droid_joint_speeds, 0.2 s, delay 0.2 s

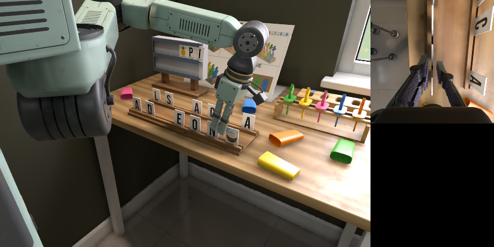R joints -58 107 92 123 80 94 13, 612 34 70, -6 25 -97, 97 23 0, 17. Torso joints 605. Camera 123 -398 426, 56 68 -48, 76 -65 -2

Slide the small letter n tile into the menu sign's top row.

[0.01, -0.01, 0.01, 0.01, 0.01, -0.01, -0.02, 0.86, 0.000]
